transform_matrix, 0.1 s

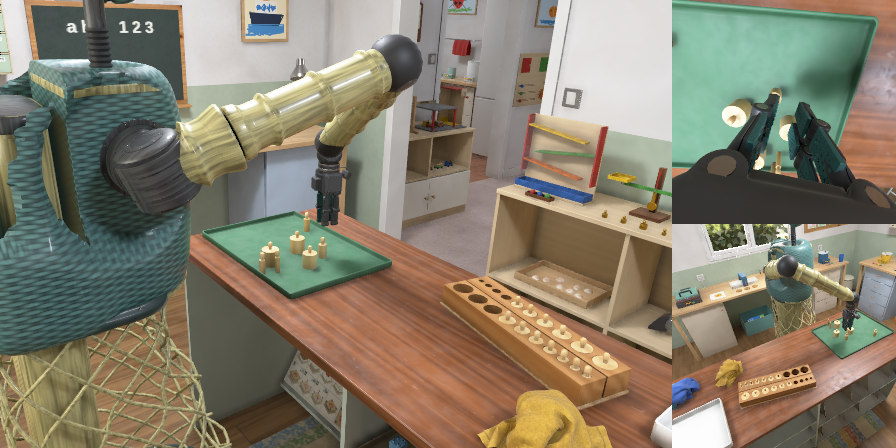R 663 70 142, -1 -1 -100, -21 -98 1, 24. Base. Camera -284 -1191 727, 57 74 -36, 80 -60 3
matrix: 0.978 -0.210 -0.010 0.663 -0.210 -0.978 -0.008 0.070 -0.008 0.010 -1.000 0.142; gripper: 0.024
base: 0.000 0.000 0.000

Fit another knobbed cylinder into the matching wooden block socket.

matrix: 0.978 -0.209 -0.008 0.660 -0.209 -0.978 -0.001 0.088 -0.007 0.003 -1.000 0.125
